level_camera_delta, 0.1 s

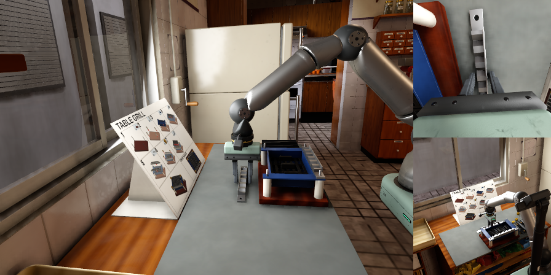R 99 385 801, 0 100 0, -99 0 17, 33. Base. Camera 410, -1 29 96, 100 5 0

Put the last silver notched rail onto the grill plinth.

R500500500501500500482 B500500500
